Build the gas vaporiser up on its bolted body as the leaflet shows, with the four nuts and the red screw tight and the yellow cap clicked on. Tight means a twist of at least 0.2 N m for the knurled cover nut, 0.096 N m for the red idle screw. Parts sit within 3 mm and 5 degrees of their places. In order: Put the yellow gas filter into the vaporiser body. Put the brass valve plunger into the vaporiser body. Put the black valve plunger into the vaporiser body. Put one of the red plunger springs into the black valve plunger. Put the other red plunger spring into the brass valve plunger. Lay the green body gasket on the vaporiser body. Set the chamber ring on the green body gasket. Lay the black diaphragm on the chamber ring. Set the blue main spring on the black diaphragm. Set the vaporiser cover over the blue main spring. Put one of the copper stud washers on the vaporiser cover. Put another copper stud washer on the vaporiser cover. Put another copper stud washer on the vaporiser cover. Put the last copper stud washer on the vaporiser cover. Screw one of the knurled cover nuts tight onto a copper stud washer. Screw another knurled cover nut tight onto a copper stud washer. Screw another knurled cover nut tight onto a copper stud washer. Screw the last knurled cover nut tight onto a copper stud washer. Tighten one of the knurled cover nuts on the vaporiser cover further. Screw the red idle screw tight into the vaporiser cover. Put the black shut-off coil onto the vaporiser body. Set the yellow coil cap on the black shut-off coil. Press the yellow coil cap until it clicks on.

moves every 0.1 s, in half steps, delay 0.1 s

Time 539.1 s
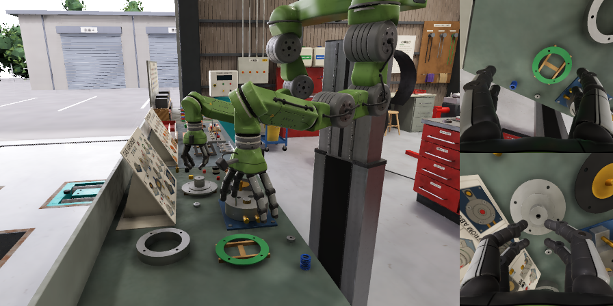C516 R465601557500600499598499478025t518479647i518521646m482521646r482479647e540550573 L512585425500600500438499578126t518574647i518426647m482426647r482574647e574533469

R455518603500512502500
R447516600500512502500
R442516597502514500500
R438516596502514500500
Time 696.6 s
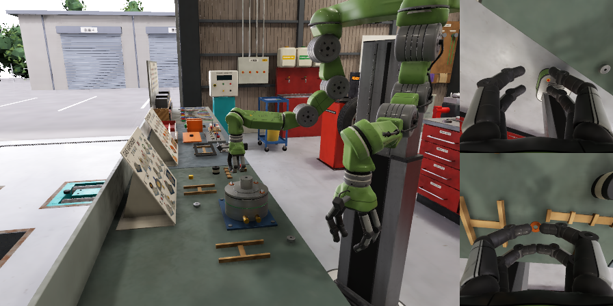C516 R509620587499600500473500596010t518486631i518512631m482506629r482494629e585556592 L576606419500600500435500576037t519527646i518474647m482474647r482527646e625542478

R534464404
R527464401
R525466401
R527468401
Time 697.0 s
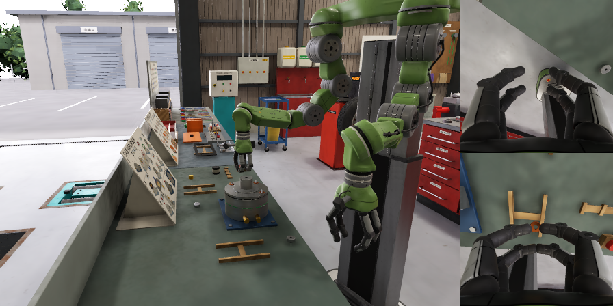C516 R515613567499600501473499596010t518486631i518512631m482506629r482494629e589555590 L576606419500600500435500576037t519527646i518474647m482474647r482527646e625542478

R531468402
R538468403
R544466406
R556468413
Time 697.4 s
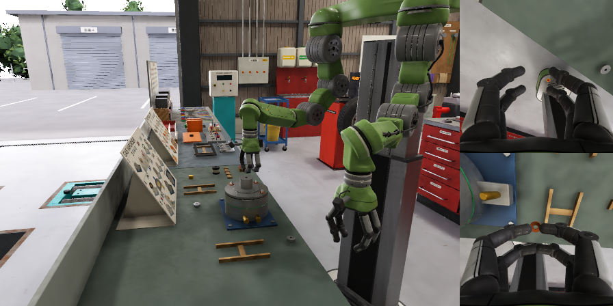C516 R522607547499600501473499596010t518486631i518512631m482506629r482494629e589554586 L576606419500600500435500576037t519527646i518474647m482474647r482527646e625542478

R569468425
R578468442e522486500 Le498502498
R585470457
R568478472
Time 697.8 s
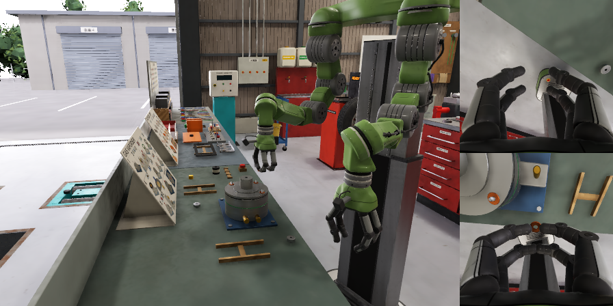C516 R536600532499600500473499596010t518486631i518512631m482506629r482494629e591552584 L576606419501600500435500576037t519527646i518474647m482474647r482527646e625543478

R536490489
hold
hold
hold
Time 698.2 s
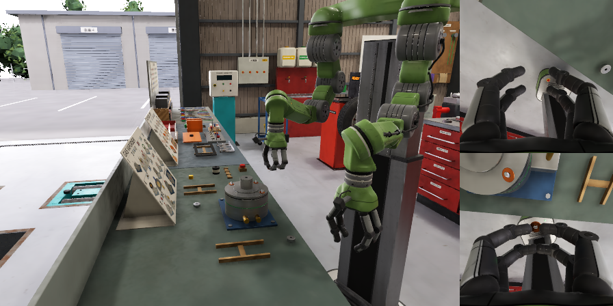C516 R543598530500600500473500596010t518486631i518512631m482506629r482494629e594551585 L576606419500600500435500576037t519527646i518474647m482474647r482527646e625543478

hold
hold
B505497500
B514493500
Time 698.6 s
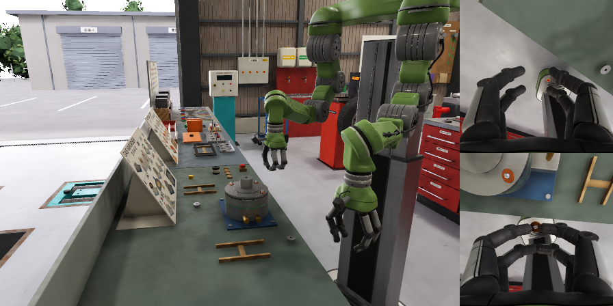C516 R543598530500600500473500596010t518486631i518512631m482506629r482494629e594551585 L576606419500600500435500576037t519527646i518474647m482474647r482527646e625543478

B524488500
B533483500
B541479500
B549475500
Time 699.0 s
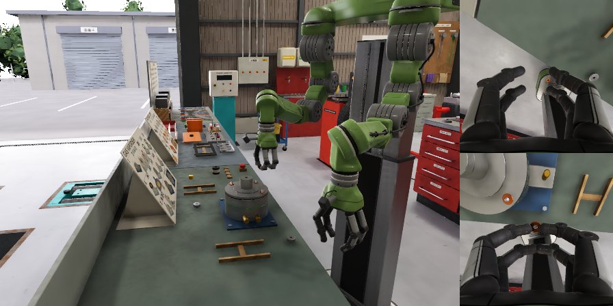C516 R532598529499600500473500596010t518486631i518512631m482506629r482494629e585551585 L565606418500600500435500576037t519527646i518474647m482474647r482527646e616543477

B553473500
B555471501
B556471501
B555472500
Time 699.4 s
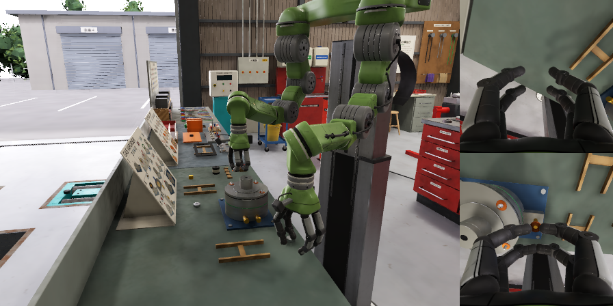C516 R506598528500600500473500596010t518486631i518512631m482506629r482494629e561551584 L539606417501600500435500576037t519527646i518474647m482474647r482527646e592543476

B552474500
B547476500
B541479500
B532484500
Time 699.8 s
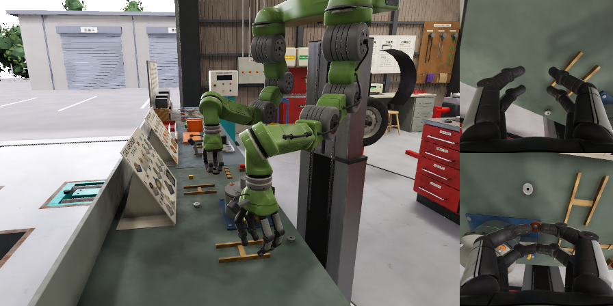C516 R482598526500600500473500596010t518486631i518512631m482506629r482494629e537551583 L516606416501600500435500576037t519527646i518474647m482474647r482527646e568543475

B522489500
B512494500
hold
hold
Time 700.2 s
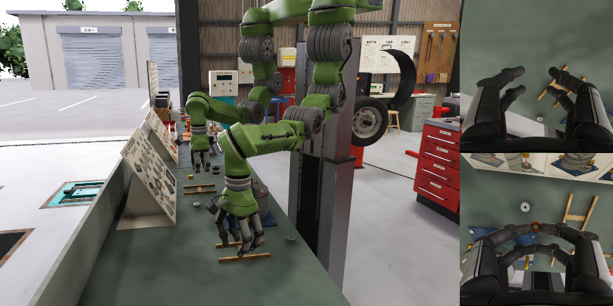C516 R473598526500600500473500596010t518486631i518512631m482506629r482494629e526551582 L506606415501600500435500576037t519527646i518474647m482474647r482527646e557543475

hold
hold
hold
hold
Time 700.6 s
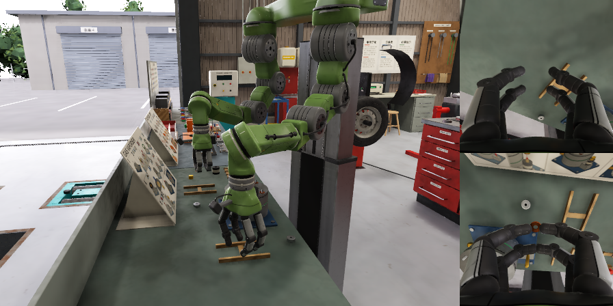C516 R475598526500600500473500596010t518486631i518512631m482506629r482494629e525551582 L508606415500600500435500576037t519527646i518474647m482474647r482527646e557543474

Rt500504497i500496498
hold
hold
hold
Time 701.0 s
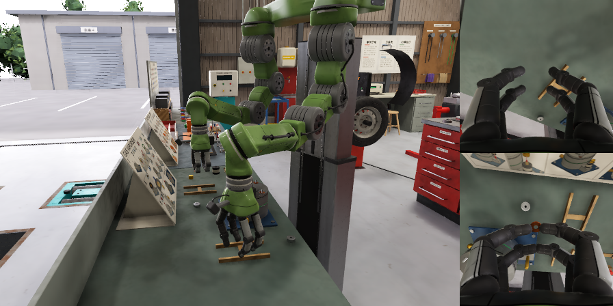C516 R474598526500600500473500596010t518487630i518513631m482506629r482494629e525551582 L507606415500600500435500576037t519527646i518474647m482474647r482527646e557543474

R518496480500526500500
R532494457500552500500
R542490445500566500500
R544490446500568500500
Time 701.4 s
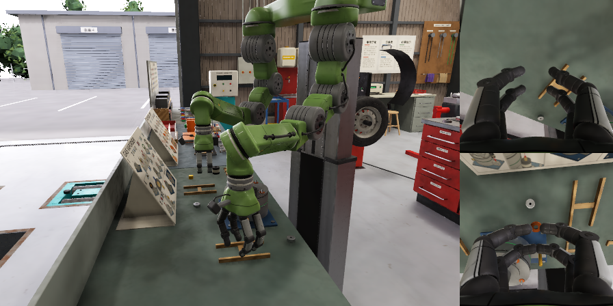C516 R478597520500600500496500600010t518487630i518513631m482506629r482494629e525552580 L507606415500600500435500576037t519527646i518474647m482474647r482527646e557543474

R546490446498568500500
R544490446498568498500
R544490446498568498500
R544490446500568498500
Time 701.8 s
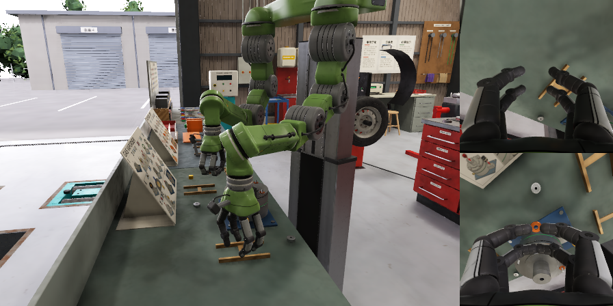C516 R488595507500600500548500588010t518487630i518513631m482506629r482494629e523554573 L507606415500600500435500576037t519527646i518474647m482474647r482527646e557543474

R544490446500566500500
R542490447498566500500
R542490447498568500500
R544490446498568498500e500496457
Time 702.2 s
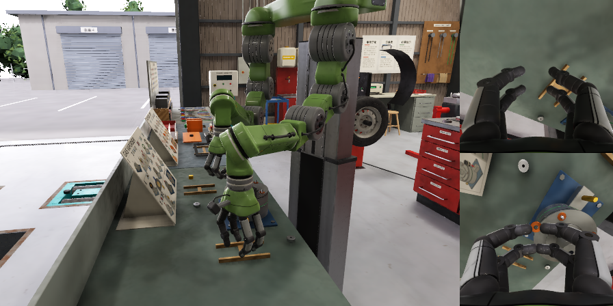C516 R496594497499600500580500560010t518487630i518513631m482506629r482494629e523554567 L507606415500600500435500576037t519527646i518474647m482474647r482527646e557543474

R544492446500568498500e502490459
R543496451500566500500e504496456 Le498498498
R531510463498552500500
R518522480498538500500
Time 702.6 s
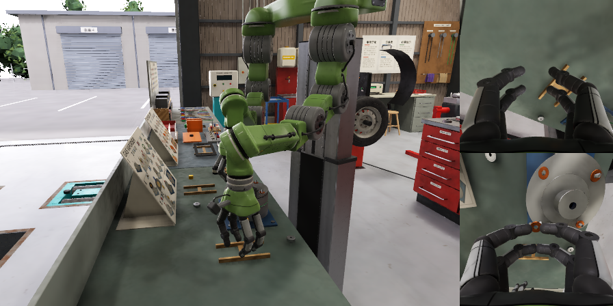C516 R505594485499600501599501514010t518487630i518513631m482506629r482494629e524554556 L507606415500600500435500576037t519527646i518474647m482474647r482527646e557543474

R507518495498520498500
hold
hold
R501498504
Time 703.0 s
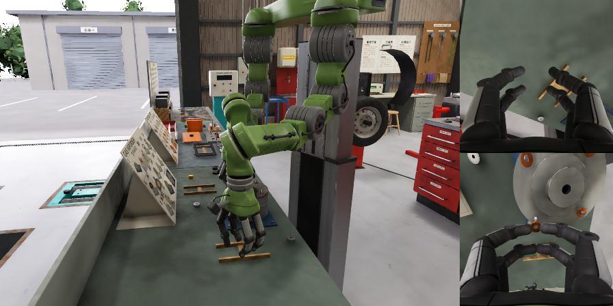C516 R506596484500600500600500505010t518487630i518513631m482506629r482494629e524556556 L507606415500600500435500576037t519527646i518474647m482474647r482527646e557542474

hold
hold
R502514502
R500528502
R500530502
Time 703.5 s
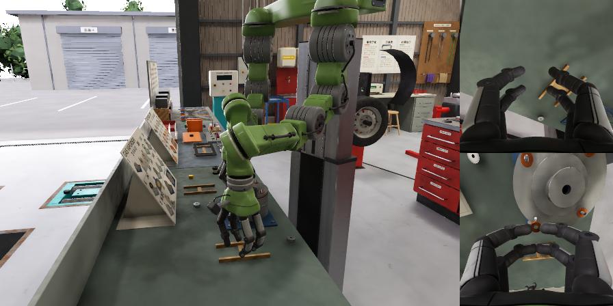C516 R506597484500600500600500505010t518487630i518513631m482506629r482494629e524556556 L507606415500600500435500576037t519527646i518474647m482474647r482527646e557542474

R500520502
R501514504
R501508504
hold
